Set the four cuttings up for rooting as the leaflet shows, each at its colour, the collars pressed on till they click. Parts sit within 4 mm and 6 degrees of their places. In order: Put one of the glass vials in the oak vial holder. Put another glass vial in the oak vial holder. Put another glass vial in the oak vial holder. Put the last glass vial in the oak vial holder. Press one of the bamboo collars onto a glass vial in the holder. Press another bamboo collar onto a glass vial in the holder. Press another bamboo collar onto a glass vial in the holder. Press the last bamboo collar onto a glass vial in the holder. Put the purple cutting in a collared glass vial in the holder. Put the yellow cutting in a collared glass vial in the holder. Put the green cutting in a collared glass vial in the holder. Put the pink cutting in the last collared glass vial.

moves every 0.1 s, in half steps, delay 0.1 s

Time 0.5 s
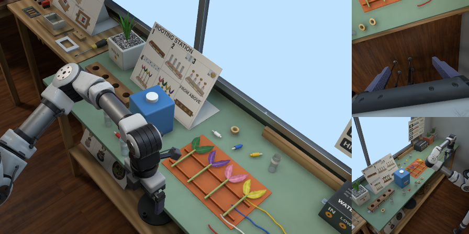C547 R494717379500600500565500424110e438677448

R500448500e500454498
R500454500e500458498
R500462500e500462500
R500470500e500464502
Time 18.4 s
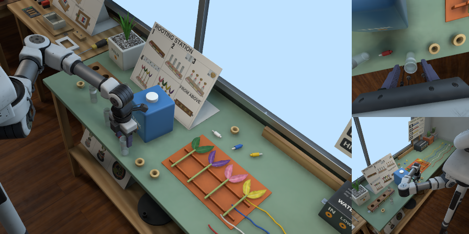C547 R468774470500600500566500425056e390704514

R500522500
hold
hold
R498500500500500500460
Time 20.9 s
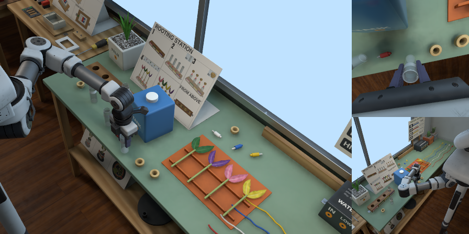C547 R469774471500600500566500425031e390705514

R476428564498492500500e442462495
R472426583498488502500
R467428592498488502500
R464432597500488502500
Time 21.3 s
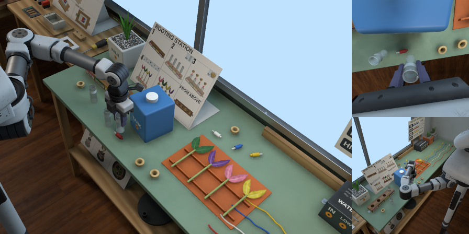C547 R463759486500600499571500430031e379696513

R461442602500488500500
R462454607500488500500e450484484
R461476612500490502500e463498487
R462494616500490502500
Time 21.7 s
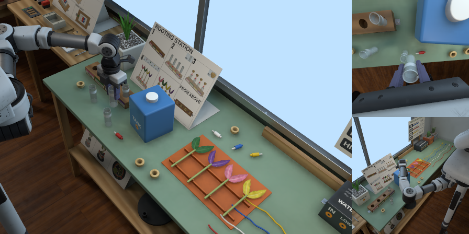C547 R455747509499600498577500437031e366690510

R464510617500488500500
R468522616502488500500
R476532617504488499500
R488538615504488499500
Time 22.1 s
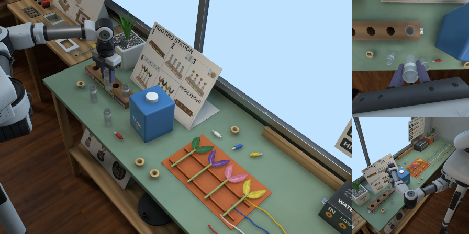C547 R447750534499600498582500443031e361692508

R505542605502488500500
R518540592504488499500
R524534567504492499500
R520524541504494499500
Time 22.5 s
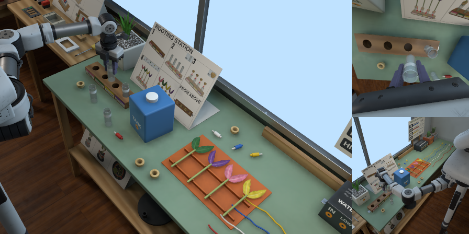C547 R448759557500600499587500451031e371697511

R512512518
R505504505
R502500500500500500500
hold
hold
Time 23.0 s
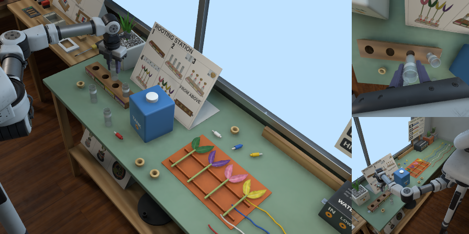C547 R450761559500600500588500452031e373698512

R500500500
R500512500
R500534502
R502548502
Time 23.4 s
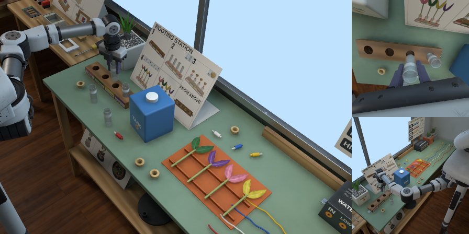C547 R450764559500600500588500452031e373699512

R502548502
R500542500
R500538500
R500536502
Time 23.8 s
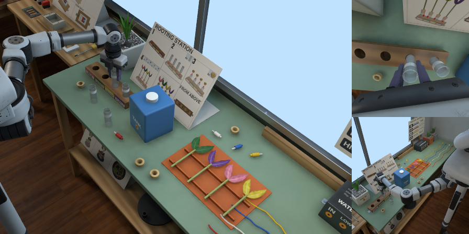C547 R450774560500600500588500452031e374704512

R500536500
R500528500
R500512500
hold
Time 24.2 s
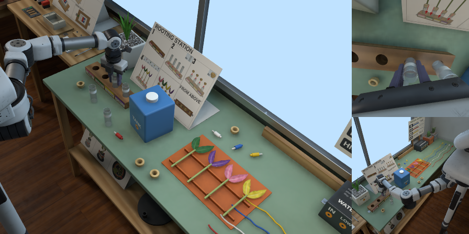C547 R450778560500600500588500452031e374707512

hold
R500508500500500500525
hold
hold
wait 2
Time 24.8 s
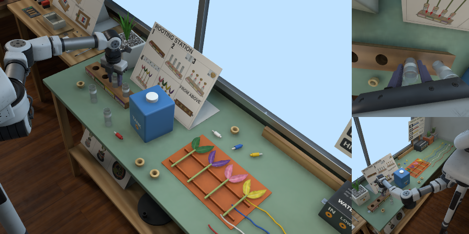C547 R450779560500600500588500452044e374707512

R500498500
R500486500
R500466500
R500444500
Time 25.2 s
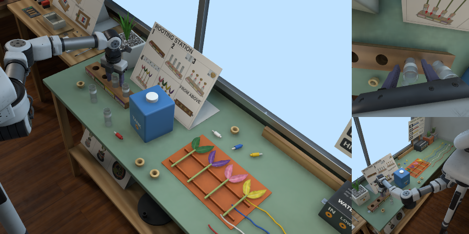C547 R450776560500600500588500452056e374705512

R500428500
R498436482500504500500
R495454456500512500500e472486493
R491474424498522500500e457492488
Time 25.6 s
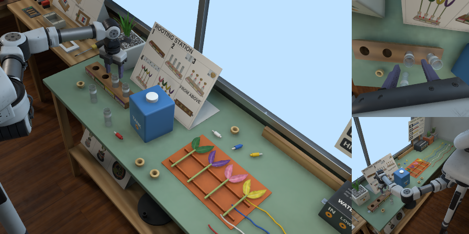C547 R450763555500600500586500449056e370699511

R489488396498530500500e448492484
R490494378500536500500e452492485
R497492370500538500500e463494487
R499498372498536500500e474500491
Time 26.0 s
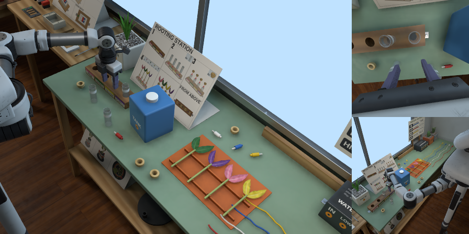C547 R448760530500600501570500429056e360697508

R499508382498534500500
R497516405498528502500
R497518433498520500500
R498514460498512500500
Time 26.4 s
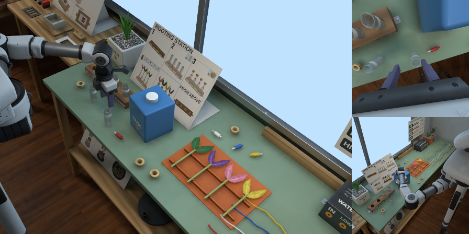C547 R448762511500600501555501417056e358698507

hold
hold
hold
R500518500
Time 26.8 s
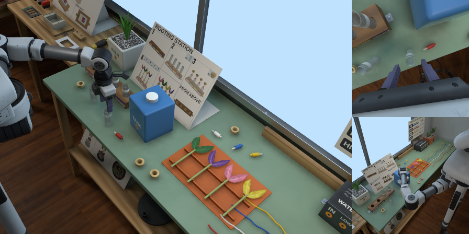C547 R448764508500600500552500415056e358699507

R500538500
R500554502
R500560500
R500552500
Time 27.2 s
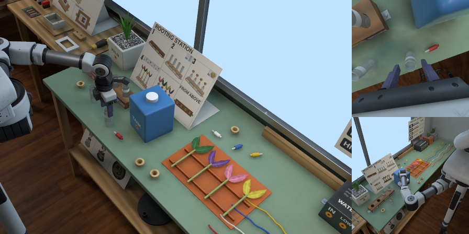C547 R448773508500600500552500415056e358702507

R500538500e500526498
R500522500
hold
hold
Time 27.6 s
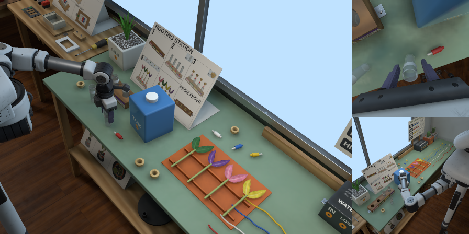C547 R448780507500600500552500415056e358707506

R500498500500500500460
R500500502500500500460
R500502502500500500460
hold
R500500500500500500460
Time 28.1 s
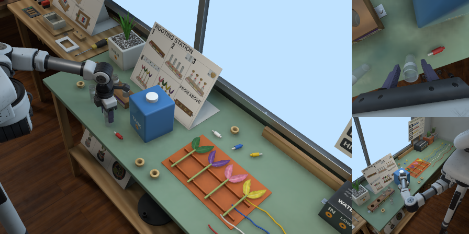C547 R448780508500600500552500415040e358707507

R500500500500500500460
hold
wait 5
R500480500
R498456502
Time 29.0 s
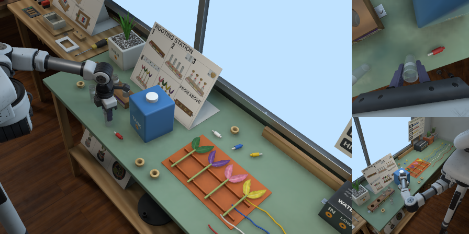C547 R448779508500600500552500415031e358706507

R488434521500494498500
R476422545501486496500
R467420572502478498500
R471426589502472498500e477468488
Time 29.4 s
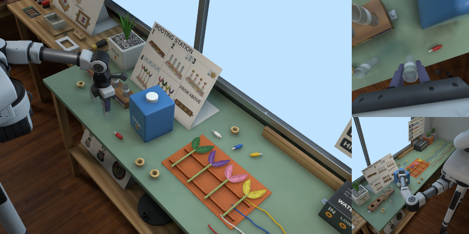C547 R444765514502600501558500419031e353698504

R482434602502470498500e495476497
R487442609500468500500
R486458613500468502500
R478476616500468502500
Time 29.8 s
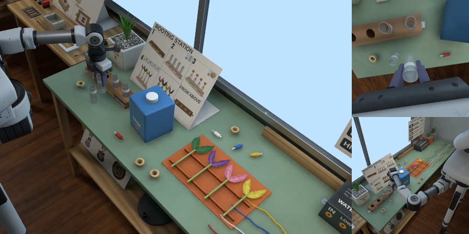C547 R440751537502600501576499435031e355693505

R471502618498466502500
R472522616498466502500
R488540604500468502500
R505550587502472500500
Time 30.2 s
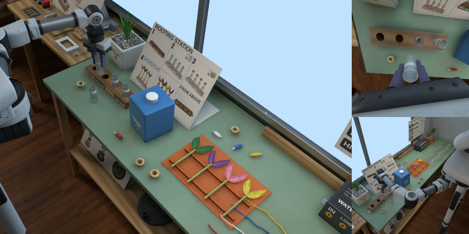C547 R434752562500600499590499455031e363694509

R513546563502480500500
R514532538502486502500
R509518516
hold
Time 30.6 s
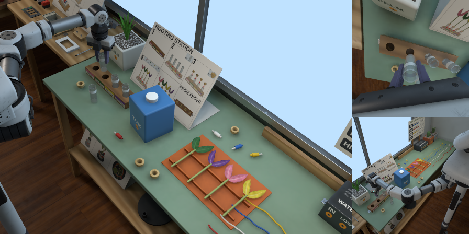C547 R436760574500600500595500468031e371698512

hold
R500500500
R502504500
R502522500
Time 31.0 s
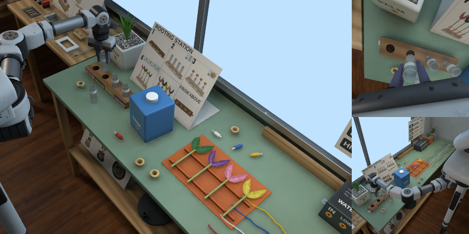C547 R436761574500600500595500468031e371698512

R500542502
R500550502
R500546502
R500538500
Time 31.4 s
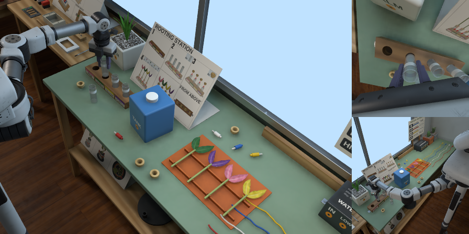C547 R437769574500600500595500468031e372702512

R500534500
R500536500
R500536500
R500522500
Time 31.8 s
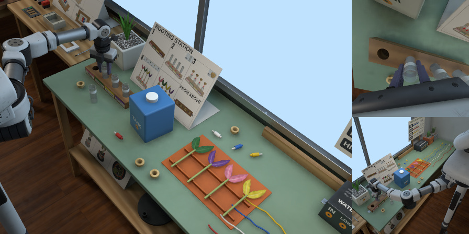C547 R437778574500600500595500468031e373707512

hold
hold
R500508500500500500525
hold
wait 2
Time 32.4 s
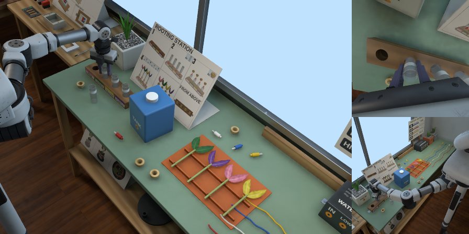C547 R437779574500600500595500468035e373707512

hold
hold
hold
hold
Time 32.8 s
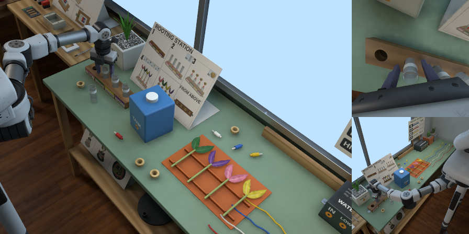C547 R437779574500600500595500468056e373707512

R500490500
R500472500
R498450500
R500434500
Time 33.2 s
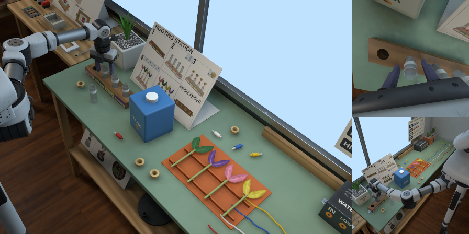C547 R437773575500600500595500468056e372704512

R498436492
R492452479
R484472460
R478490443
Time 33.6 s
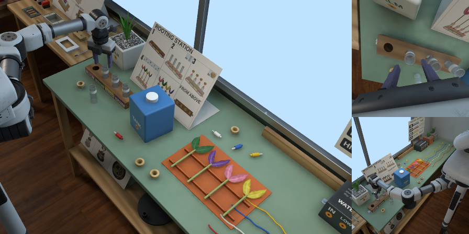C547 R435763570500600501595500468056e367698510

R476498433
R476500429
R477502425
R480506418e446510476
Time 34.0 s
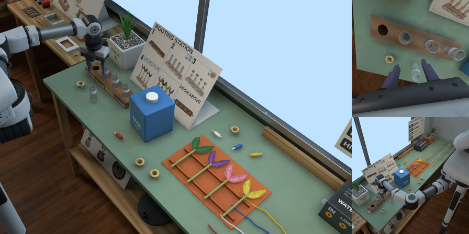C547 R430762555500600501595500468056e354697505

R483508426e459514478
R489508447
R494506469
R497502486498500500500
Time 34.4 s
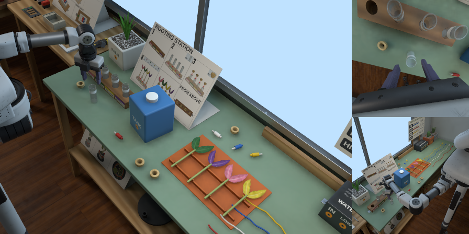C547 R428764542500600501595500468056e347699501

hold
R500500500
hold
R500510500
R500528502
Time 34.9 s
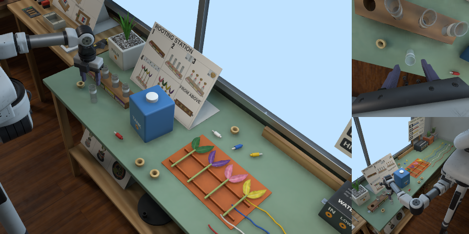C547 R427764542500600500595500468056e347699501

R500546502
R500558500
R502558500
R500548500
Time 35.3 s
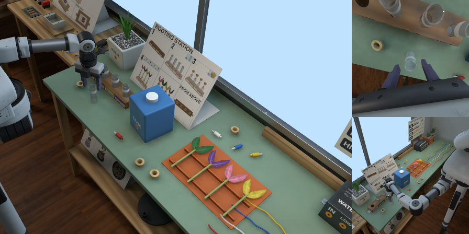C547 R427774542500600500595500468056e348705501

R500530500
R500512500
hold
hold
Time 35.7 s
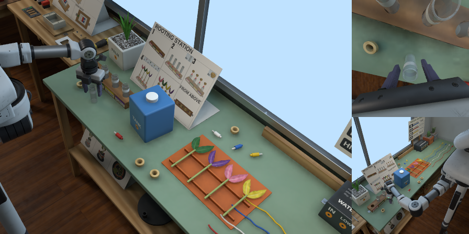C547 R428780542500600500595500468056e348706501

R500500500500500500460
R500502500500500500460
R500502500500500500460
hold
R500500500500500500460
R500500500500500500468
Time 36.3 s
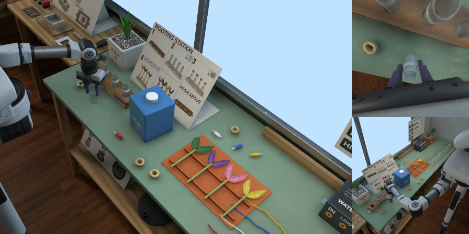C547 R428780542500600500595500468031e348707501

hold
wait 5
R500478500
R499458504
R491450526500498500500
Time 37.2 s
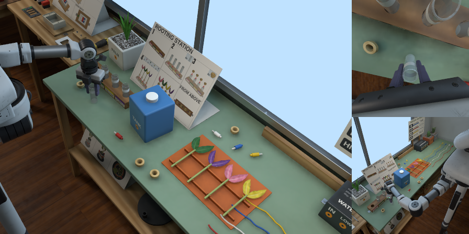C547 R428778542500600500595500468031e348706501

R482454553498494500500
R472456583498490500500
R466458605500488500500e528488517
R466458615500488500500
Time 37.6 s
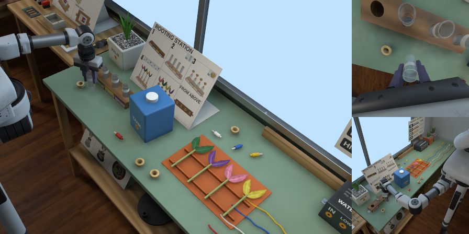C547 R423767556500600499596500473031e351700503

R474458615500488500500
R498468611502488500500
R518486598504490501500
R527500574504492501500
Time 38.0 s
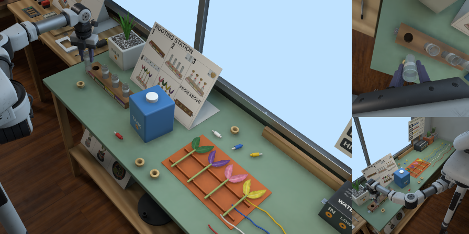C547 R418760578500600498598499481031e362698508

R526508548
R515506522502498500500
R505502507
hold
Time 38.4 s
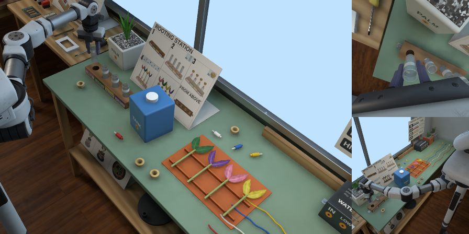C547 R423761589500600499599500485031e376699513

hold
R500524500
R498546500
R500550500
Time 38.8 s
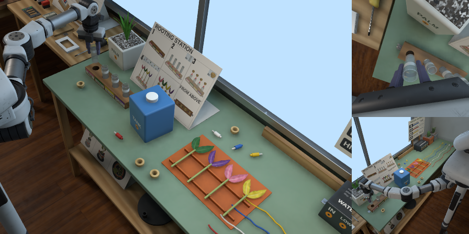C547 R423764589500600499599500485031e376701513

R500544500
R500538500
R500536500
R500536500
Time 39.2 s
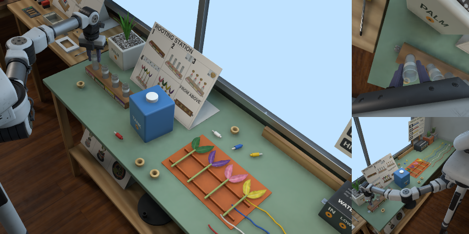C547 R423772589500600499599500485031e376705513

R500534500
R500522500
hold
hold
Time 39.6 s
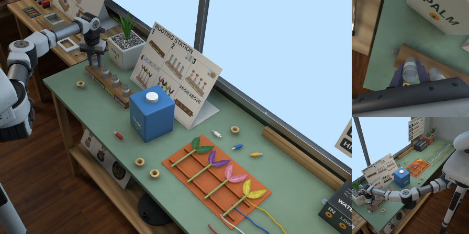C547 R423778589500600500599500485031e377708513

R500506500500500500525
hold
hold
hold
hold
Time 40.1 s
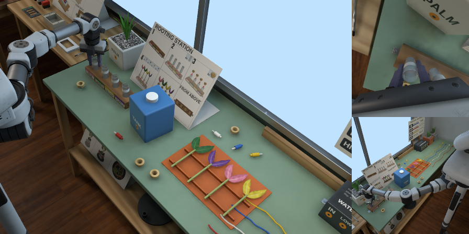C547 R423779589500600500599500485047e377708512

hold
hold
hold
R500488500
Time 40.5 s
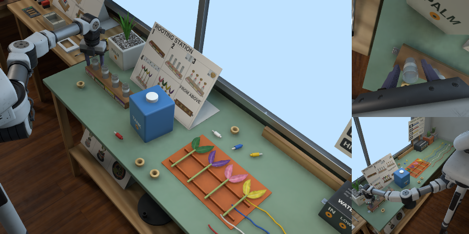C547 R423779589500600500599500485056e377708512

R500466500
R500444500
R500430498
R491436485500498500500
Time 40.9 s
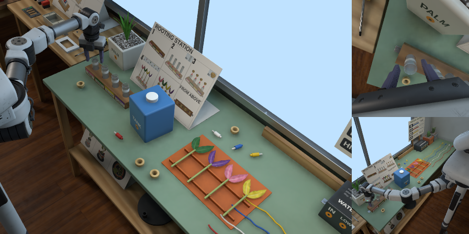C547 R423768589500600500599500485056e375702513

R473460465500494500500
R456492444498492500500
R445520427498488500500
R449546427498486500500
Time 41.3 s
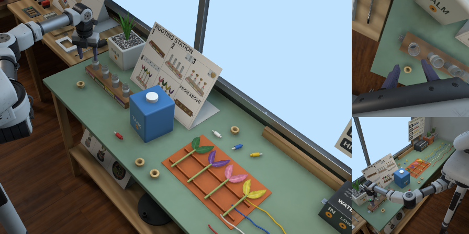C547 R416764580500600500599500490056e364699509

R462570434500484500500
R480574449500486500500
R487556464498490500500
R492534479498494500500
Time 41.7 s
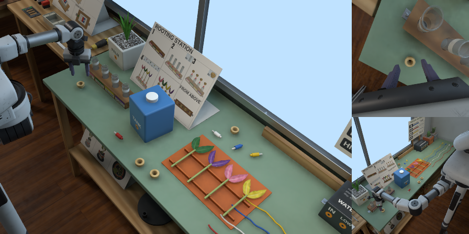C547 R409778566500600500600500501056e348705501

R496514493500496500500
R500502498
hold
R500500500
R500512500
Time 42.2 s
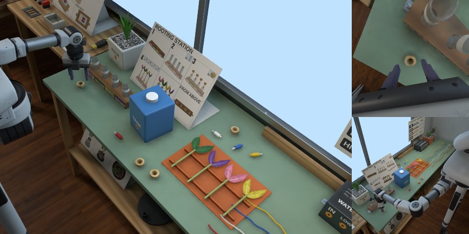C547 R409780565500600500600500503056e347706501

R502532498
R500544498
R500544500
R500532500500500500460
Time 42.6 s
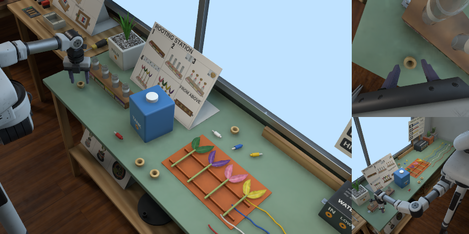C547 R409787565500600500600500503056e348710501

R500516500500500500460
R500504500500500500460
hold
R500500500500500500460
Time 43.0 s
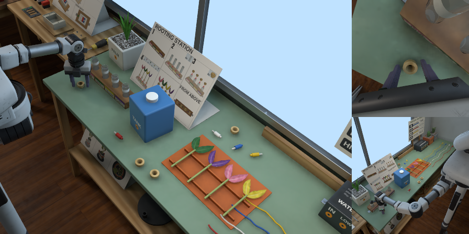C547 R409790565500600500600500503046e348711501

R500500500500500500465
hold
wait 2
R500482500e495498497
R500460502
